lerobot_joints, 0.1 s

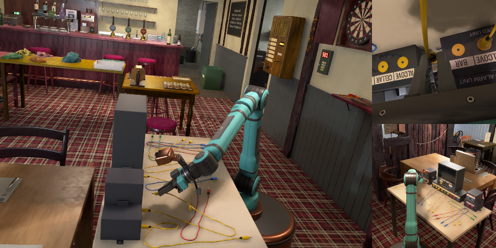R joints -42 11 104 -57 48 90, 729 412 67, 73 -18 -66, 24 97 0, 11. Camera 1056 1527 767, -32 -89 -32, -95 30 12
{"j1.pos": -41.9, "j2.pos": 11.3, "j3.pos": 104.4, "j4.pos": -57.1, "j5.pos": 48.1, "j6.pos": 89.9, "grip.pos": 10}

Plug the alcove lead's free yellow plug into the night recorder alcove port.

{"j1.pos": -36.9, "j2.pos": 7.9, "j3.pos": 109.3, "j4.pos": -61.0, "j5.pos": 41.3, "j6.pos": 88.7, "grip.pos": 0}
